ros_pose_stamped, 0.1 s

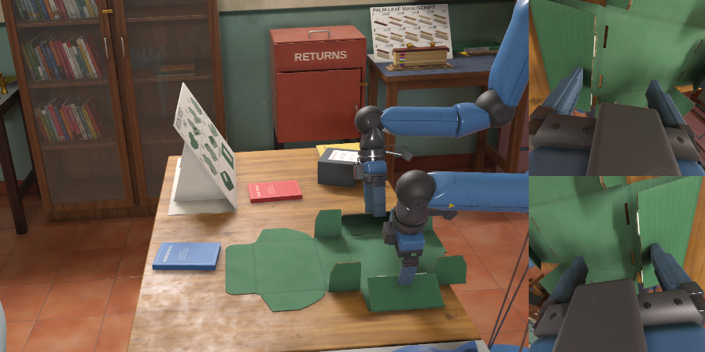R 496 -119 71, 0 38 -93, -1 -92 -38, 94. L 496 116 71, -1 -38 -92, -1 -92 38, 94. Base. Camera 830 1241 788, -4 -91 -41, -100 6 -4
right_pose: {position: {x: 0.4963, y: -0.1185, z: 0.0711}, orientation: {x: -0.981, y: 0.004, z: 0.002, w: 0.194}}
right_gripper: {position: 0.0940}
left_pose: {position: {x: 0.4960, y: 0.1164, z: 0.0713}, orientation: {x: 0.981, y: -0.005, z: -0.005, w: 0.196}}
left_gripper: {position: 0.0940}
base: {forward: 0.0000, left: 0.0000, turn_left: 0.000}

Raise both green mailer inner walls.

right_pose: {position: {x: 0.4944, y: -0.1137, z: 0.0677}, orientation: {x: -0.980, y: 0.003, z: 0.000, w: 0.198}}
left_pose: {position: {x: 0.4941, y: 0.1115, z: 0.0679}, orientation: {x: 0.980, y: -0.006, z: -0.003, w: 0.201}}
left_gripper: {position: 0.0938}
